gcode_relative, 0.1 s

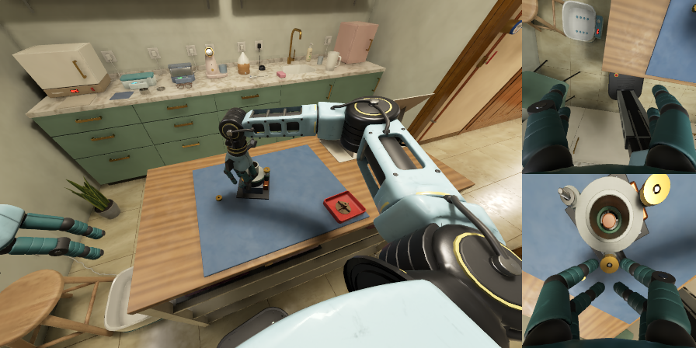R 516 -170 115, 0 0 -100, -88 -47 0, 28, tips 18 -21 131, 19 22 131, -19 14 128, -19 -14 128. L 352 213 296, 0 0 -100, 0 -100 0, 112, tips 19 66 131, 19 -66 131, -19 -66 131, -19 66 131. Base. Head -28 47. Camera 124 -38 578, 60 -33 -73, -47 -88 0

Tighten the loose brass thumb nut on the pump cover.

T1 G91 G1 X-1.9 Y-3.1 Z0.1 A0.0 B0.0 C11.0 S28.1
T1 M100 (ring) 0.0 -1.2 0.7
